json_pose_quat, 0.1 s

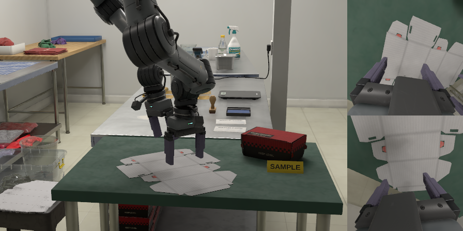R 229 -241 81, 0 4 -100, 100 -5 0, 94. L 308 -29 84, 18 -15 -97, -5 -99 14, 94. Base. Camera -600 -1349 551, 56 79 -24, 81 -58 -1
{"right": {"position": [0.229, -0.241, 0.081], "rotation": [0.012, -0.724, -0.690, -0.015], "gripper": 0.094}, "left": {"position": [0.308, -0.029, 0.084], "rotation": [0.073, 0.993, -0.017, 0.090], "gripper": 0.094}, "base": [0.000, 0.000, 0.000]}

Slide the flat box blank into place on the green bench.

{"right": {"position": [0.229, -0.241, 0.069], "rotation": [0.012, -0.724, -0.690, -0.016], "gripper": 0.054}, "left": {"position": [0.308, -0.029, 0.073], "gripper": 0.054}}
